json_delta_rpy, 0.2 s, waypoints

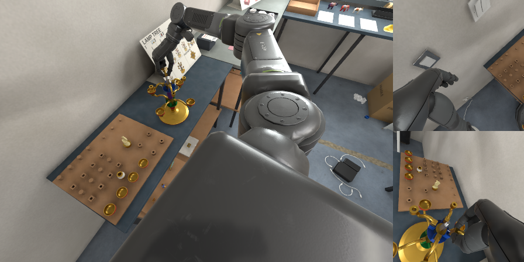R 487 -471 241, -7 6 -100, 51 86 2, 0, tips 15 37 124, 16 58 124, 6 45 62, -10 43 56, -22 42 51. L 445 241 541, -26 0 -97, -97 0 26, 96, tips 15 12 123, 21 -106 124, 4 -106 125, -13 -107 122, -28 -104 102. Base. Head -55 57. Camera 33 -59 699, 31 -44 -84, -82 -58 0

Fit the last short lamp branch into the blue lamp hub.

{"right": {"position": {"x": -0.5, "y": 0.6, "z": -0.5}, "thumb": {"thumb_x": 1.9, "thumb_y": 17.8, "thumb_z": -6.6}, "index": {"index_x": 2.9, "index_y": -16.5, "index_z": -6.5}, "middle": {"middle_x": -0.1, "middle_y": -0.5, "middle_z": 0.2}, "ring": {"ring_x": -0.3, "ring_y": -0.5, "ring_z": 0.1}, "little": {"little_x": 0.4, "little_y": 0.0, "little_z": 0.0}}, "left": {"position": {"x": 0.3, "y": 0.1, "z": -0.1}, "rotation": {"roll": -0.1, "pitch": 0.0, "yaw": 0.0}}}
